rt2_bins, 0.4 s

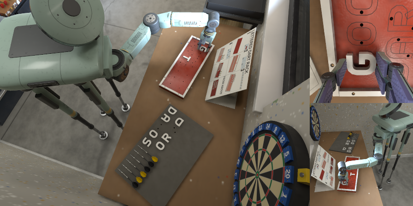R 814 209 47, 0 0 -100, -79 61 0, 49. Base. Camera 406 -584 1096, 2 37 -93, 99 -11 -3

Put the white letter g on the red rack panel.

0 128 128 125 128 128 128 119 128 128 128
